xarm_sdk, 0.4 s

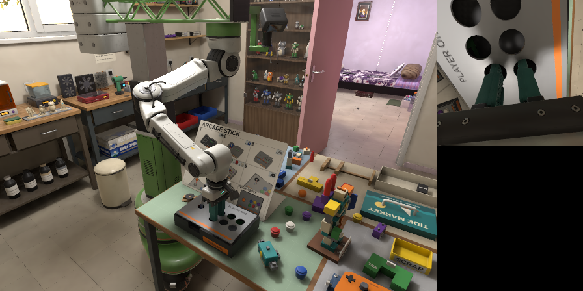R 521 -385 64, 0 -1 -100, -20 -98 1, 24. Base. Camera 903 -1016 686, -46 78 -43, 86 50 -1
arm.set_servo_cartesian([521.1, -384.7, 63.8, 179.5, 0.1, -11.4])
arm.set_gripper_position(213)
base.move(0.0, 0.0, 0.0)

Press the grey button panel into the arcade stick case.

arm.set_servo_cartesian([518.7, -385.7, 62.8, 178.0, 1.3, -11.5])
arm.set_gripper_position(1)
